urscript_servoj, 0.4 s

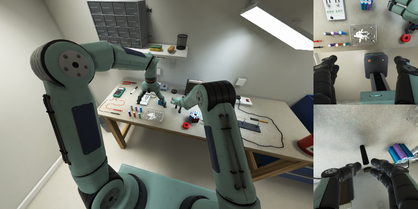R joints -37 59 -30 96 -24 -12 -35, 783 14 76, 67 23 -71, -6 96 26, 24, tips 0 -23 175, 15 23 177, -15 23 177. L joints -20 22 -8 100 -40 75 90, 550 185 255, 0 0 -100, 0 -100 0, 152, tips 0 92 177, 15 -91 178, -15 -91 178. Torso joints 542. Camera 48 20 780, 68 17 -72, 25 -97 0
servoj([-0.6411, 1.0282, -0.5215, 1.6740, -0.4232, -0.2162, -0.6054]) # right
rq_move(215) # right
set_thumb([0.000, -0.023, 0.175]) # right
set_index([0.015, 0.023, 0.177]) # right
set_middle([-0.015, 0.023, 0.177]) # right
servoj([-0.3508, 0.3769, -0.1474, 1.7514, -0.6899, 1.3134, 1.5709]) # left
rq_move(0) # left
set_thumb([0.000, 0.092, 0.177]) # left
set_index([0.015, -0.091, 0.178]) # left
set_middle([-0.015, -0.091, 0.178]) # left
set_torso([0.542])

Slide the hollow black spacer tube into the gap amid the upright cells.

servoj([-0.6418, 1.0306, -0.5236, 1.6763, -0.4203, -0.2209, -0.6046]) # right
rq_move(221) # right
set_thumb([0.000, -0.022, 0.176]) # right
set_index([0.015, 0.020, 0.178]) # right
set_middle([-0.015, 0.020, 0.178]) # right
